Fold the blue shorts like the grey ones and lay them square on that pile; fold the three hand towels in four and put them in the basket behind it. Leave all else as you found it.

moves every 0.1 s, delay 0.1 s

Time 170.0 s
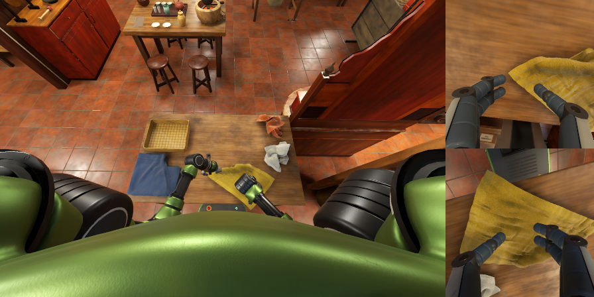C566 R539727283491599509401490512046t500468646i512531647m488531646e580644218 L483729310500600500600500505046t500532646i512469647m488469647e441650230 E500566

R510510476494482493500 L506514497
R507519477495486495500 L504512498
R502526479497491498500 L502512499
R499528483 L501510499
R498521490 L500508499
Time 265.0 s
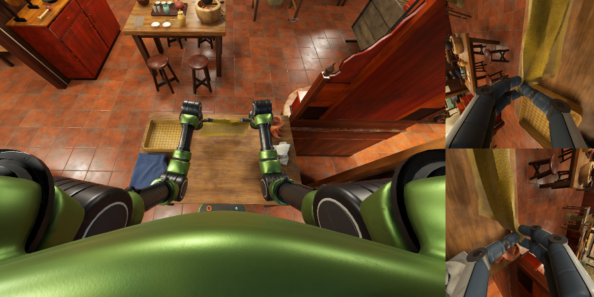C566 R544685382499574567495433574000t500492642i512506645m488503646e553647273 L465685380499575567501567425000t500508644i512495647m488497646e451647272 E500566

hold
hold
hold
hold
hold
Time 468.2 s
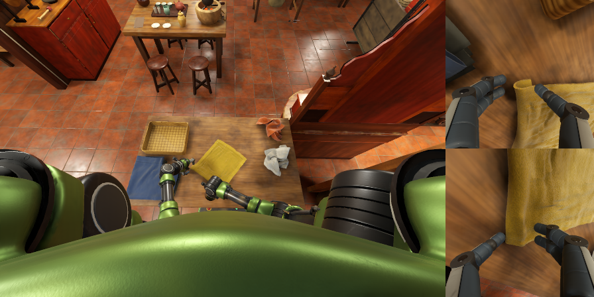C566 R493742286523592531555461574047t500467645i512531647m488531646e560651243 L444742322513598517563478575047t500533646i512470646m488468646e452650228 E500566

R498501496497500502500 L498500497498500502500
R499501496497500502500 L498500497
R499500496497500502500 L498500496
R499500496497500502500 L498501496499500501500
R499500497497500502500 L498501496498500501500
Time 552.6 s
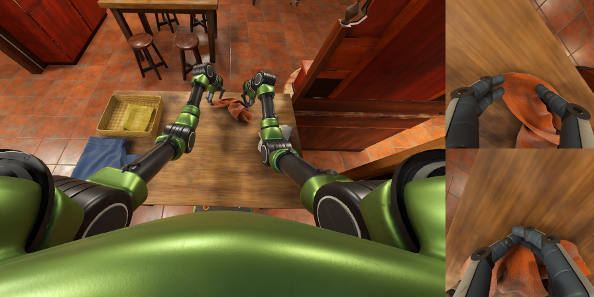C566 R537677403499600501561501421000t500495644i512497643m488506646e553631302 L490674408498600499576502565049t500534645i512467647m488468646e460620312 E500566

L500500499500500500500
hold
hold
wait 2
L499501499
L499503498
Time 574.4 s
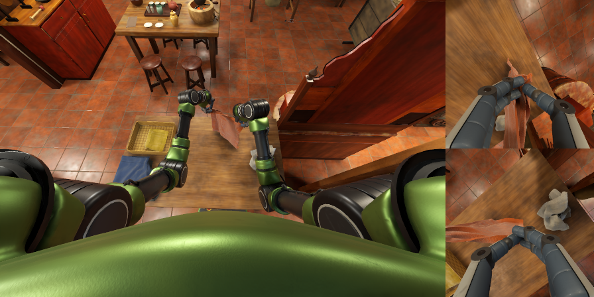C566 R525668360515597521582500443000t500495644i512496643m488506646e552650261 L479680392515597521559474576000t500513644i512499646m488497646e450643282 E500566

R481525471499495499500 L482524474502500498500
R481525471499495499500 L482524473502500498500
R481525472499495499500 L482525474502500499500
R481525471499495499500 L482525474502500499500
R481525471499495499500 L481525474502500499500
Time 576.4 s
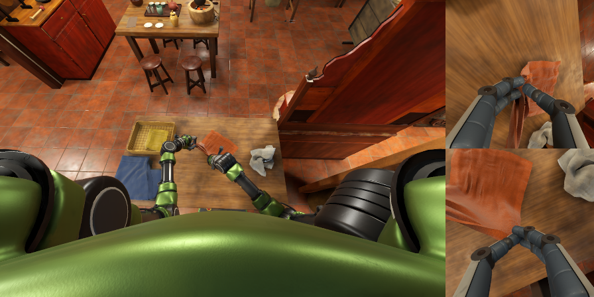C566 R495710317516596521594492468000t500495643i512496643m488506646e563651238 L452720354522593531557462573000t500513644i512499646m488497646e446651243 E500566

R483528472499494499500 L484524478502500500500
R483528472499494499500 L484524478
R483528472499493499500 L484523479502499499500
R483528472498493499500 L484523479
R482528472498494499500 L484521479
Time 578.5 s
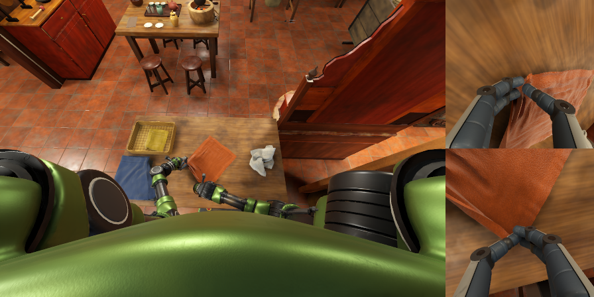C566 R475741288515597521599487490000t500494643i512500643m488506645e558651245 L435742329523592532557460572000t500512643i512497646m488494645e451651237 E500566

R500500497498498501500t500468503i500527504m500530502 L498499498498500502500t500526503i500469501m500471501
R499499499498499501500t500482502i500518501m500517501 L499500497497500502500t500515501i500482500m500483500
R499500499498499501500t500493500m500506500 L499500496497500502500t500505500i500491500m500493500
R499500499498499501500 L499499496497500502500i500498500
R499500498t500501500 L499499496498500502500t500499500
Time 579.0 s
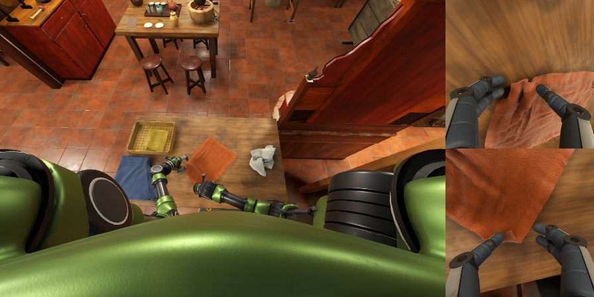C566 R475742287513597518599488492050t500466645i512532647m488534647e558651245 L434742328520594528558465574051t500535645i512467647m488467646e451651236 E500566

R499500498499499501500 L499500496498500502500
R499500498499499501500 L499500496497500502500
R499500498498499501500 L499500496497500503500
R499500499498499501500 L499499496
R499500498498498501500 L499500495498500502500
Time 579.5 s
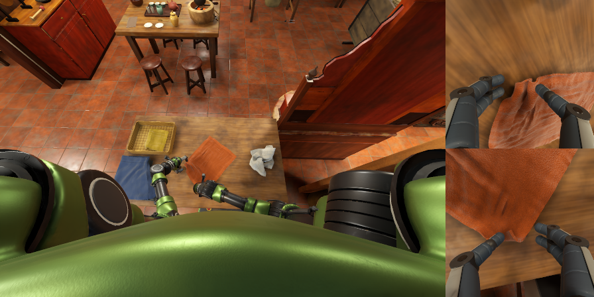C566 R474742287512598516599489494050t500466645i512533647m488534647e558651245 L433742327518595525559469575051t500535645i512467647m488467646e451651236 E500566

L499500495497500502500
R499500498499498501500 L499500495497500502500
R500500498499499501500 L499500496497500502500
R500500499498499501500 L499499496498500502500
R500500499
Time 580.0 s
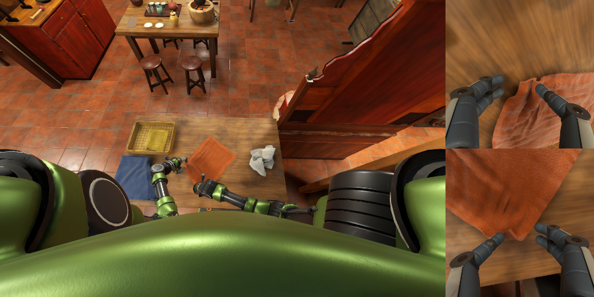C566 R473742286510598515599490496050t500466645i512533647m488534647e557651245 L432742325515596522560474576051t500535645i512467647m488467646e452651235 E500566

L500499498499500501500
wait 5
R501500499
hold
hold
R502493500500498500500 L501495500498500502500
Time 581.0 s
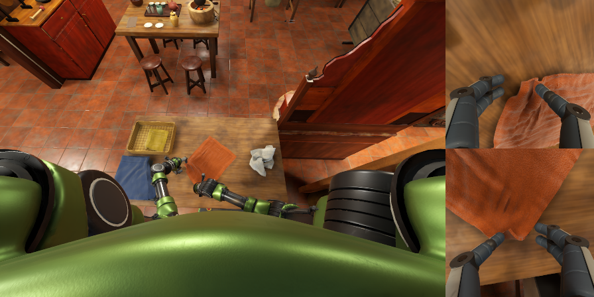C566 R473742286510599513599490496050t500466645i512533647m488534647e557651245 L432742325514597520560475576051t500535645i512467647m488467646e452650235 E500566

R503486502499496500500 L502489501495500504500
R506480506497493500500 L505484503493500506500
R509479510496489501500 L509483505491499506500
R512483513495486501500 L511488506492499506500
R513489515495483502500 L512493507493500505500
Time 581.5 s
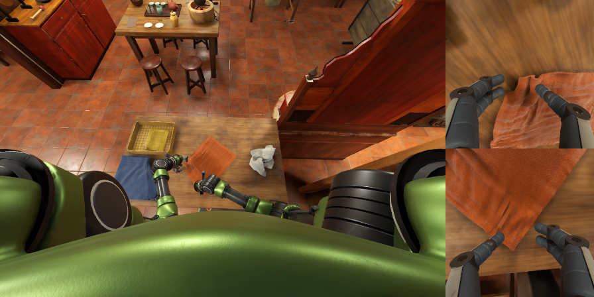C566 R475736289509599511599491505050t500466645i512533647m488534647e559651244 L434738326508599512561486578051t500535645i512467647m488467646e452650233 E500566

R514493517495482502500 L513497508494500504500
R515495519495481502500 L514499508495500504500
R515496520495481502500 L514500508495500504500
R516497519495481502500 L514501507495500504500
R516498519495481501500 L512501507495500503500
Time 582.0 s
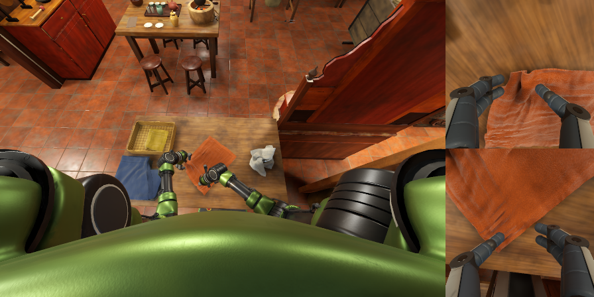C566 R481734296504600505595495531050t500466645i512533647m488534647e558651244 L439737329501600504561496579051t500535645i512467647m488467646e449651235 E500566

R516498519496481501500 L511502506496500503500
R516499520497481501500 L508504504
R517500519499481500500 L505506501
R517501519500481500500 L503507500
R517502519500480499500 L502507500
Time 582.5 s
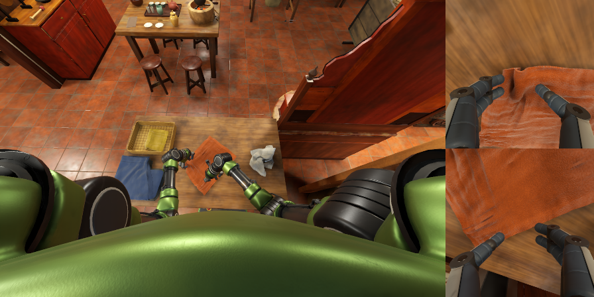C566 R487733304501600501583498556050t500466645i512533647m488534647e553651249 L442739331498600499561502579051t500535645i512467647m488467646e447651238 E500566

R517502520500480500500 L501508500
R516502519500481500500 L500508499
R514501516500484500500 L500507499
R511501512500487499500 L500505499
R507500507
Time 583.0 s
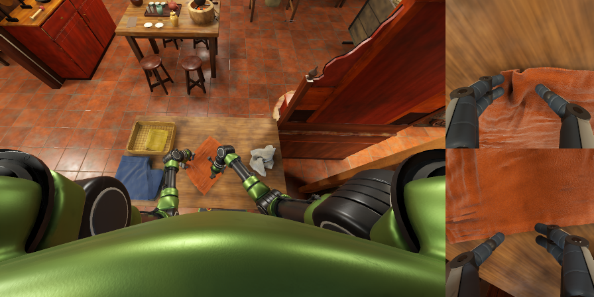C566 R494734312500600501565499576050t500466645i512533647m488534647e550650255 L442742331498600499561502579051t500535645i512467647m488467646e447651239 E500566

L501500499500500500500
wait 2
L500500499
L500500499
L500501500
L502502501
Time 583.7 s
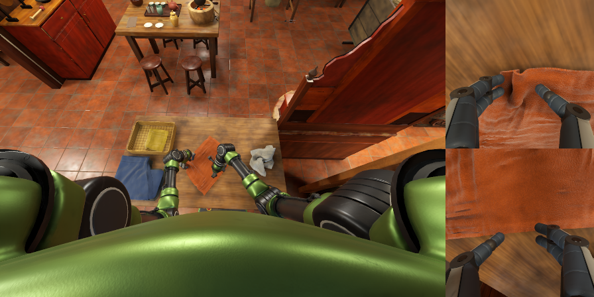C566 R495734313501600501562498579050t500466645i512533647m488534647e549650257 L442743331499600499561502579051t500535645i512467647m488467646e447651240 E500566

L502502501
hold
L501500500
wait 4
L501499500
hold
hold
hold
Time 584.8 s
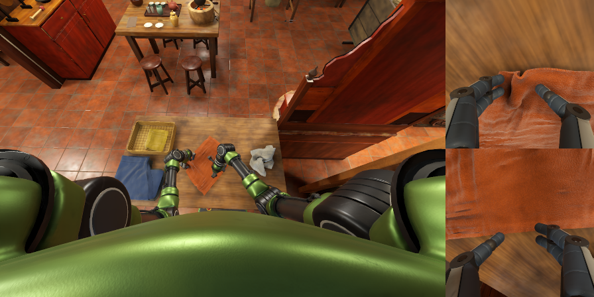C566 R495734313501600501562498579050t500466645i512533647m488534647e549650257 L443743332499600499561502579051t500535645i512467647m488467646e447651241 E500566

L501500499
L501501499
L501503499499500499500
L500504499
L500505499
L500505498
L500499499
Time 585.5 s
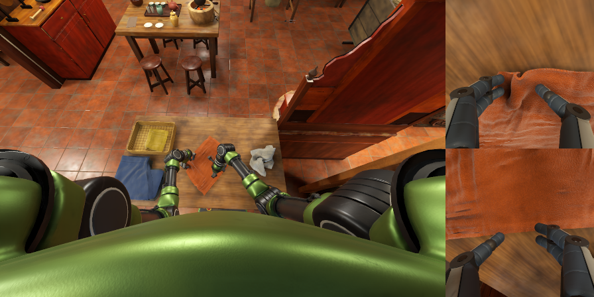C566 R495734313501600501562498579050t500466645i512533647m488534647e549650257 L443744332499600498561502579051t500535645i512467646m488467646e446651242 E500566

hold
hold
hold
hold
hold
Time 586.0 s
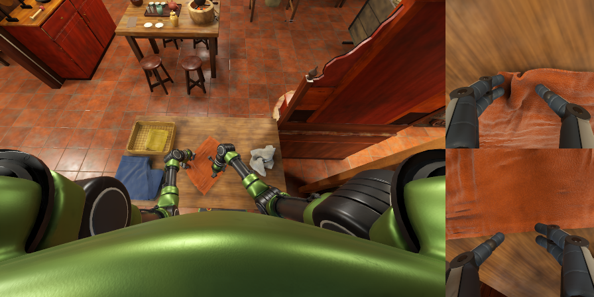C566 R495734313501600501562498579050t500466645i512533647m488534647e549650257 L443744332499600498561502579050t500535645i512467646m488467646e446651242 E500566

hold
hold
L501501499
hold
Li500500501
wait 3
L500500498t500507501i500492500m500492501
L499501497t500518500i500482499m500481500
L498501496t500526499i500472498m500472499
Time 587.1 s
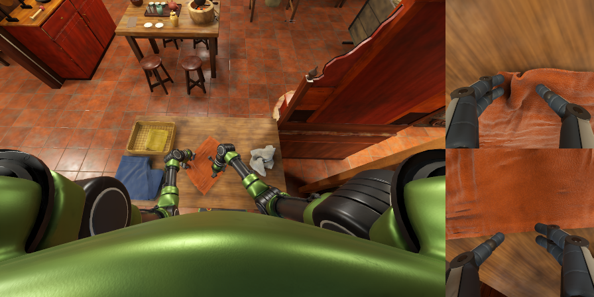C566 R495734313501600501562498579050t500466645i512533647m488534647e549650257 L443744331499600498561502579061t500540646i512462647m488462647e446651242 E500566

L498501496t500525498i500473498m500473498
L498500495t500519497i500479497m500479497
L498500496t500511498
L497500496t500495501i500504501m500502500
L497500496t500476503i500520503m500519503
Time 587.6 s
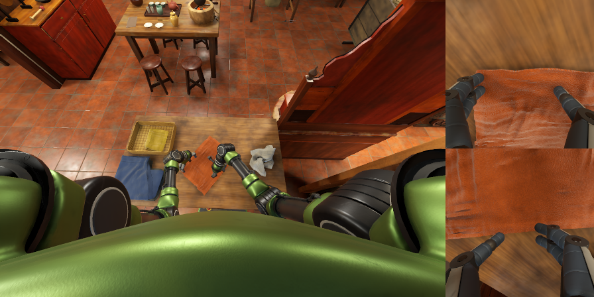C566 R495734313501600501562498579050t500466645i512533647m488534647e549650257 L442745330499600498561502579113t500565644i512435644m488435645e447651241 E500566

L497500495t500461500i500532502m500532502
L498500495t500459496i500534500m500534500
L498501495t500470493i500527497m500527497
L498501496t500479494i500523496m500523496
L498501496t500491498
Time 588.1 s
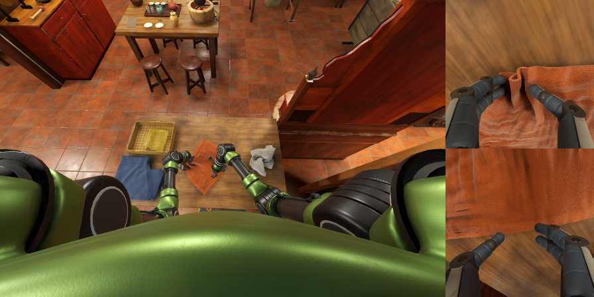C566 R495734313501600501562498579050t500466645i512533647m488534647e549650258 L441744329499600498561502579032t500520641i512472645m488471645e447651240 E500566

L498500496t500500502i500506500m500507500
L498500496t500504504i500501502
Lt500505503i500499502m500499502
Lt500504503
Li500498501
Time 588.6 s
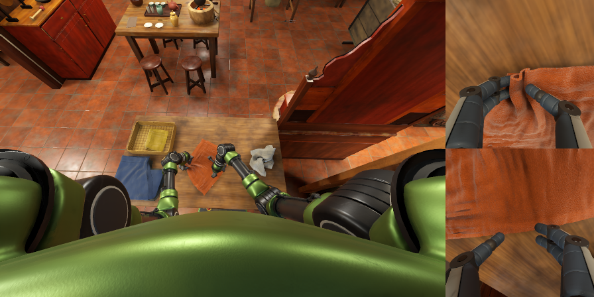C566 R495734313501600501562498579050t500466645i512533647m488534647e549650258 L440745328499600498561502579021t500519643i512481645m488480645e447651239 E500566

L500501499m500498501
Li500498501
Lt500502501
hold
hold
Lt500503501m500498501
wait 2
Lt500504501i500497501m500497501
Lt500514502i500487502m500487502
Lt500527502i500474502m500474502
Lt500532501i500469501m500469501
Lt500529499i500472499m500472499
Lt500523498i500478498m500478498
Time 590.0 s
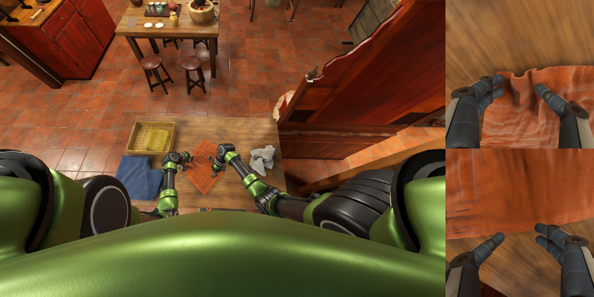C566 R495734314501600501562498579050t500466645i512533647m488534647e549650258 L440744328499600498561502579060t500539646i512461648m488461648e447651239 E500566

Lt500517497i500485497m500485497
Lt500511498i500490498m500489498
Lt500504500i500495499
Lt500488503i500509502m500508502
Lt500476502i500519502m500518502
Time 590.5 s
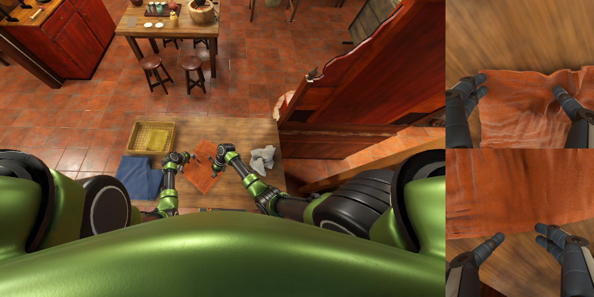C566 R495734313501600501562498579050t500466645i512533647m488534647e549650257 L440745328499600498561502579107t500563644i512438645m488439645e447651239 E500566

Lt500466499i500527501m500526501
Lt500468497i500526500m500526500
Lt500477496i500521498m500522498
Lt500487497i500516498m500517498
Lt500495500
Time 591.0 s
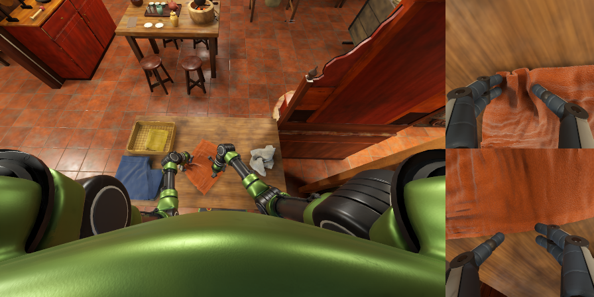C566 R495734314501600501562498579050t500466645i512533647m488534647e549650258 L440745328499600498561502579043t500526643i512466646m488466646e447651239 E500566

Lt500500501i500505500m500506500
Lt500501502i500502501
Lt500502501m500501501
Lt500502501i500500501m500500501
Lt500502501
L501500499t500502501
Lt500502501i500499501
L501500499
Lm500499501
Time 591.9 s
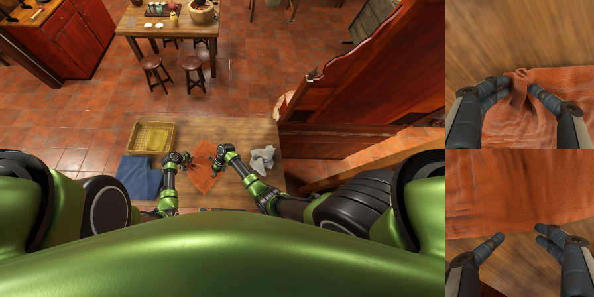C566 R495734313501600501562498579050t500466645i512533647m488534647e549650257 L440744328499600498561502579032t500525645i512475646m488475646e447651239 E500566

L501500499
hold
L501499499
hold
L500500499
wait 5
L501499499
hold
L501500499
hold
hold
hold
R500501499t500502500i500499500m500499500 L500499499503500498500
R501503499500499500500t500505499i500496499m500496499 L499499498505500496500
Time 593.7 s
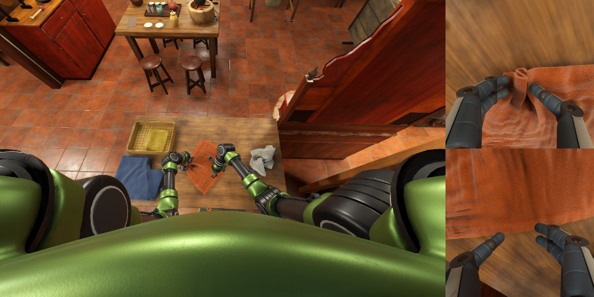C566 R495734313501600501562498579050t500466645i512533647m488534647e549650257 L440744328499600498561502579033t500525645i512475646m488475646e447651239 E500566

R500505500500498500500t500502500i500498500m500498500 L499498497509500494500t500501500
R501507500500497500500t500499500i500501500m500499500 L498497497511499492500
R501508500500496500500i500502500 L498497496513499491500
R501509500500496500500 L498497496514499490500
R500509500 L498497496515498490500
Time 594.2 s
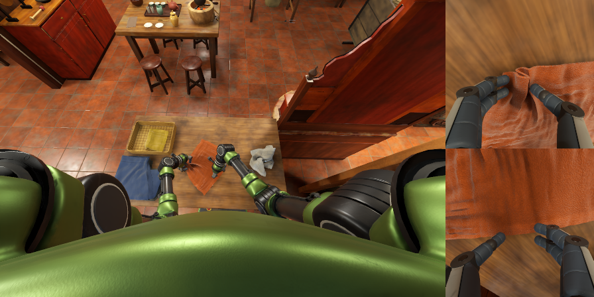C566 R495737314501600501558498581048t500467645i512532646m488532646e548650259 L439743327510599513560483578034t500526645i512475646m488475646e450651234 E500566

R500509501500497500500 L498497496515498490500
R500509500500497500500 L498498496515497490500
R501509500500497500500 L497498497514497490500
R501508500 L498498497512498491500
R500506500500498500500 L498499497510498493500i500499501
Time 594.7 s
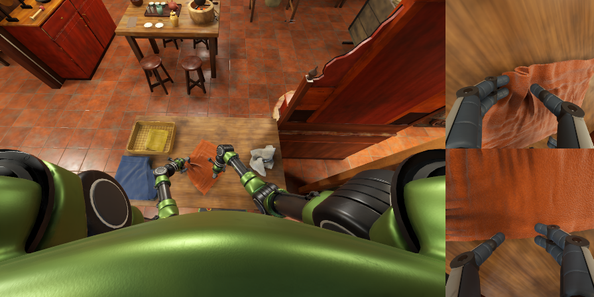C566 R495741314501600501555498583048t500467645i512532646m488532646e546649261 L439742326522593531554462575034t500526645i512475646m488475646e453650233 E500566

R500504500
Lm500499501
hold
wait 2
R500500499 Li500498500
R500502499
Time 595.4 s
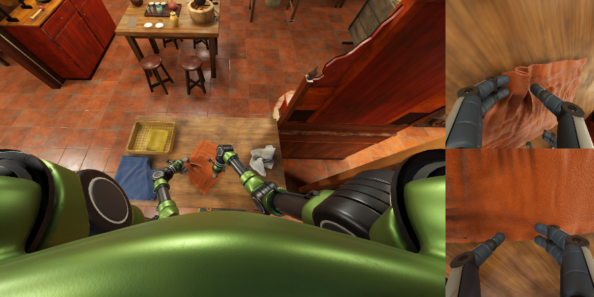C566 R495742314501600501554498584048t500467645i512532646m488532646e545649263 L438742326526589537551455573034t500526645i512475647m488475647e453650233 E500566

R500504499
R501505499 Lm500498500
R501505499
R501505499
R500505500501501501500
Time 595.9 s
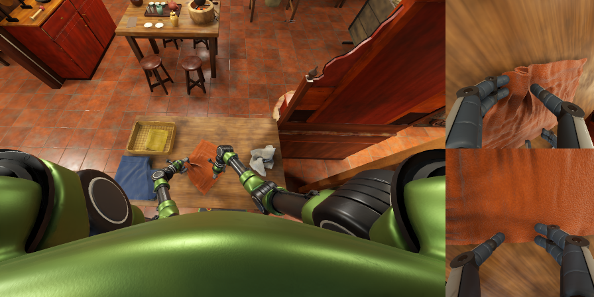C566 R495744314501600501554499584048t500467645i512532646m488532646e545649263 L438742326526589537551455573034t500526645i512475647m488475646e453650233 E500566

R500505500 Lm500498501
R500499499500500500500 L500499499
Ri500500501 Lm500497501
Rt500500501
hold
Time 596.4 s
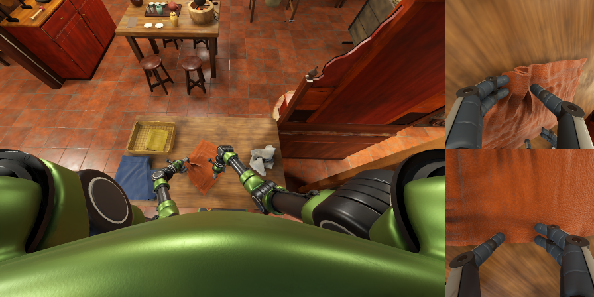C566 R495745314501600501554499584048t500467645i512532646m488532646e545649264 L438741326526589537551455573034t500526645i512475647m488475647e453650233 E500566

Rm500501500
R501500499 L501500499
R501500499501500500500
R501501500
hold
R500502499i500500499
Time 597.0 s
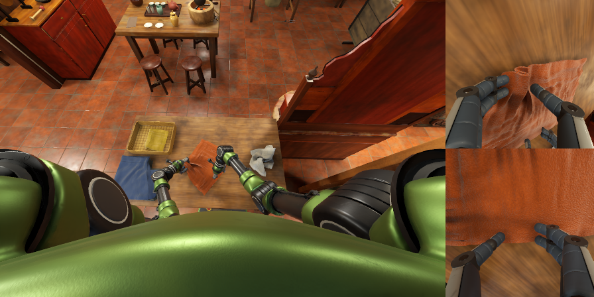C566 R495744314501600501554498584048t500467646i512532647m488532646e545649264 L438742326526589537551455573034t500526645i512474647m488475647e454650233 E500566

Rt500501499
hold
hold
Rm500499500
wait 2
Rt500500501i500499501m500499501 L499500498
L498500495
L495500492
L493500488
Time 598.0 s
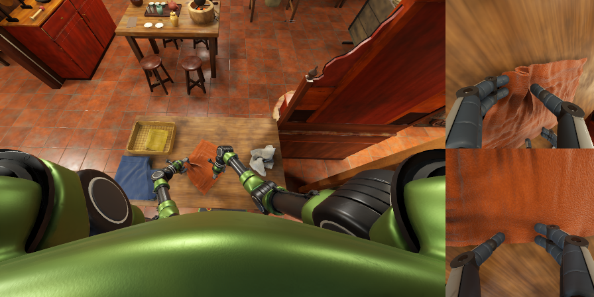C566 R495745314501600501554498584048t500467645i512532647m488532647e545649264 L438742325526589537551455573034t500526645i512474647m488475647e454650233 E500566

L491500486
L490500485
L490500485
Rm500500499 L489500484
L489500484
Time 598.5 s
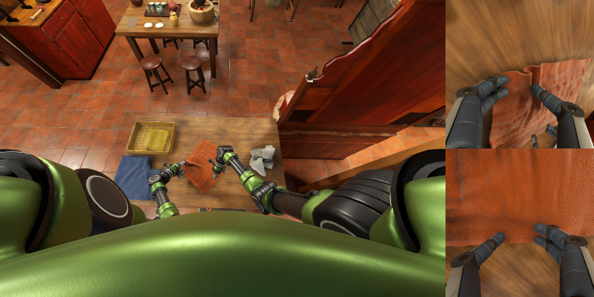C566 R495745314501600501554498584048t500467646i512532647m488532647e545649264 L434742320526589537551455573034t500526645i512474647m488475647e456650233 E500566

L489500484
L490500484
Ri500500499 L490500484
L490500484
L489501484m500497500
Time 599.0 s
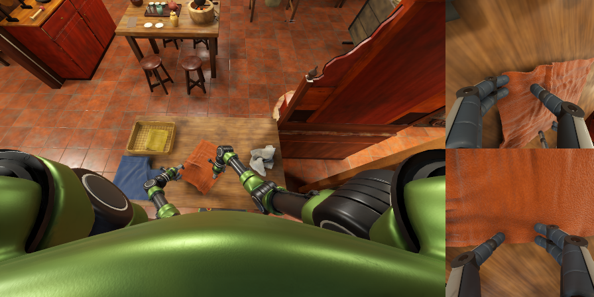C566 R495745314501600501554498584048t500467646i512532646m488532646e545649264 L430742313526589538551454573034t500526645i512474647m488475647e459650233 E500566

L490500485
L492500488
Ri500500501 L495500491
Rm500500501
hold
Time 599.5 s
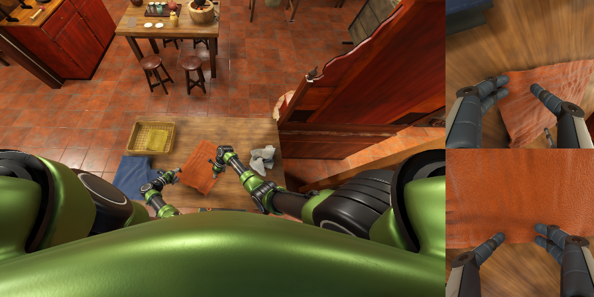C566 R495745314501600501554499584048t500467646i512532647m488532646e545649264 L426742309526589538551454573034t500526645i512474647m488474646e460650235 E500566

Lm500497501
R501501500
Rt500499500
Ri500501500 L500499500t500505501i500493501m500492501
Ri500501500 L502493502498500501500t500507501i500490501m500489501
Rm500501500 L504486507495500503500i500489500m500488500
L509483516490498506500t500504500i500491500m500490500
L514484525487497508500i500497500m500495500
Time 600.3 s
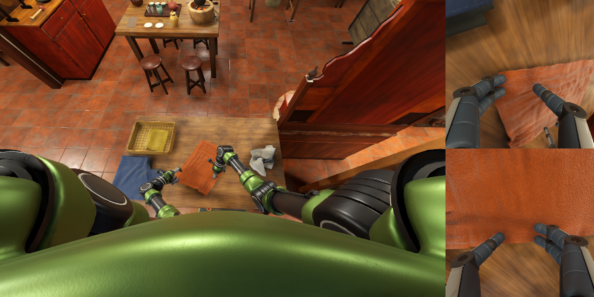C566 R495745314501600501554498584048t500466646i512532647m488531647e545649264 L427739310524591534552458574049t500532646i512466647m488466647e462649232 E500566

L519487533485496510500i500502500m500502500
Rt500501500 L521488539485495510500i500504500m500505500
L522490543485495510500
Rm500501500 L523492545486495509500
Rm500501499 L525497546487496508500
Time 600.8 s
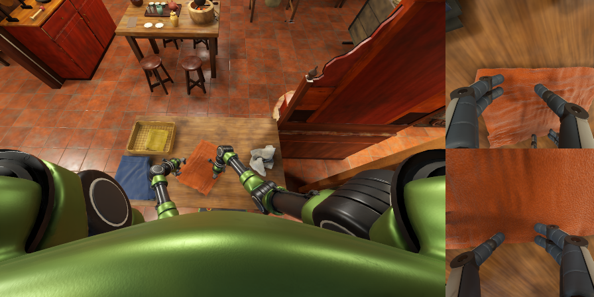C566 R495745315501600501554498584048t500467645i512532647m488532647e545649264 L433735322511598516552481583049t500533646i512467647m488466647e455649228 E500566

L525500546489497508500
L522501540491497506500
Rm500501500 L518501531493498505500
L511500518
hold
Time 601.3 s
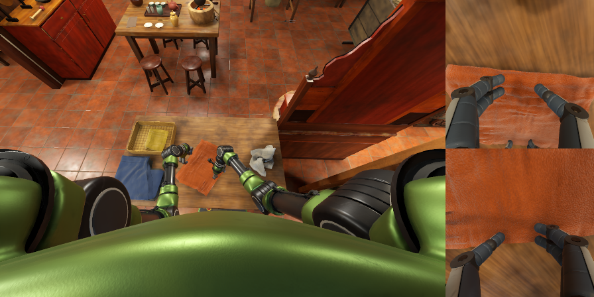C566 R495745314501600501554498584048t500467645i512532647m488532646e545649263 L442735339500600500549500587049t500533646i512467647m488467647e446651243 E500566

Rm500500501
hold
hold
L501504499
L501509499
